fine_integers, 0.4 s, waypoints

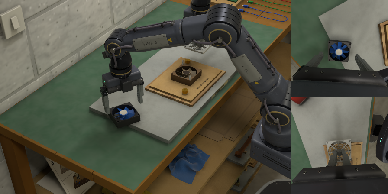R 476 82 119, 0 1 -100, -99 -16 0, 16. L 453 485 74, 0 0 -100, -33 -94 0, 104. Base. Camera -466 1275 986, 58 -56 -59, -71 -70 -4
47619,8150,11859,-23935,20273,72,1609,45267,48488,7403,-30964,5306,39,10400,0,0,0

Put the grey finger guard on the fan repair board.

49884,1171,10487,-23951,20292,44,0,45263,48514,7397,-30960,5302,35,10400,11,-3,-2
